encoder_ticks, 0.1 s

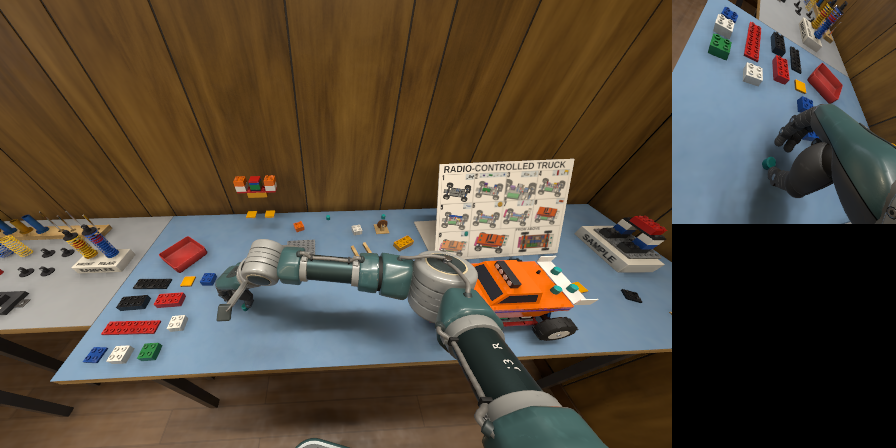R joints 71 -5 -92 90 60 -53 18, 371 319 860, 0 3 -100, 15 99 3, 27, tips 15 26 124, 24 68 126, 6 68 126, -10 40 66, -22 39 60. Torso joints 669. Base. Camera 135 17 1397, 72 15 -67, 21 -98 0
2855,1986,1003,3070,2725,1449,2257,27,15,26,124,24,68,126,6,68,126,-10,40,66,-22,39,60,669,0,0,2048

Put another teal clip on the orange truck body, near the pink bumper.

2855,1990,1003,3073,2725,1449,2257,28,15,26,124,24,67,126,6,68,126,-10,40,66,-21,39,60,669,0,0,2048
